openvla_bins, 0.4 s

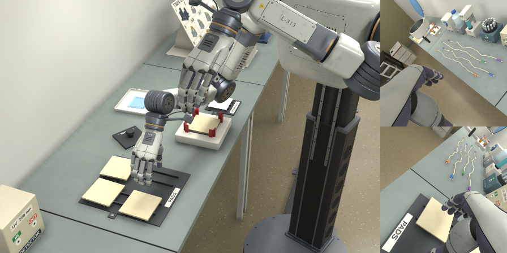R -114 145 1429, 0 83 56, -34 52 -78, 79, tips 15 -2 125, 21 92 126, 4 92 125, -13 92 121, -28 94 107. L 21 -72 1015, 1 81 58, 66 -44 60, 96, tips 15 12 123, 21 -106 124, 4 -106 125, -13 -107 122, -28 -104 102. Base. Camera 1051, -2 -81 -58

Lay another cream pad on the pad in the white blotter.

127 133 127 128 128 128 232 128 123 127 128 134 127 128 133 128 128 134 128 128 133 126 128 128 128 128 128 128 255 128 128 128 128 128 128 128 128 128 128 128 128 128 128 128 128 128 128
